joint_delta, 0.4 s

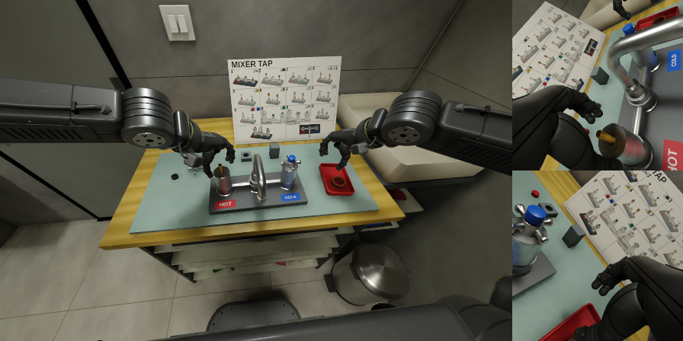R joints 123 77 -114 130 77 -62 41, 450 -252 113, 0 0 -100, 96 29 0, 49, tips 12 8 105, 20 70 106, 6 70 105, -8 34 56, -18 33 50. L joints 128 42 -118 127 85 -44 46, 438 52 129, 1 0 -100, -73 69 -1, 54, tips 13 -6 104, 20 -73 105, 5 -73 105, -8 -33 56, -18 -33 50. Torso joints 626. Base. Head -6 48. Camera 131 -9 445, 67 -7 -74, -10 -99 0

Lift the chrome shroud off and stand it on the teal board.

R500500500500500500500499t500499500i500500500m500500500r500500499l500500500 L486494492505473506520501t500500500i500500500m500500500l500500499 B500500500
